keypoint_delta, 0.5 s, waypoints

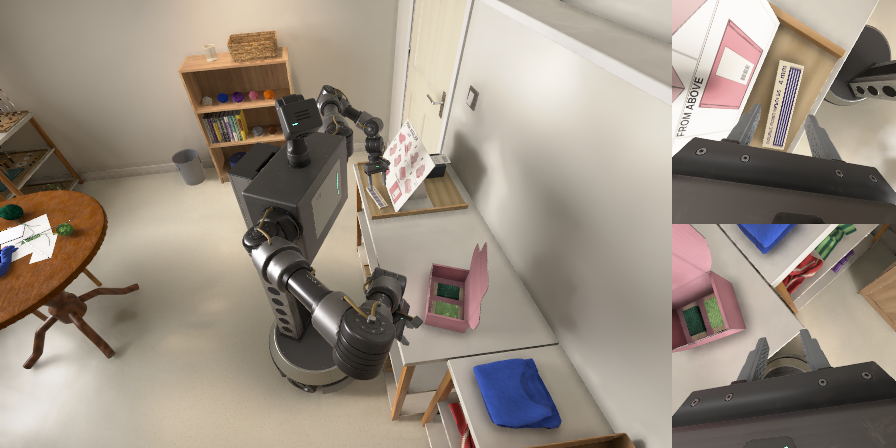R 169 964 449, 43 90 -7, -37 11 -92, 44. L 153 1031 1253, 9 97 -24, -94 0 -35, 61. Base. Camera 1127, -4 72 69, 100 5 0

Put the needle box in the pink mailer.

R500500500 L499568505500501501500500501 B500500500
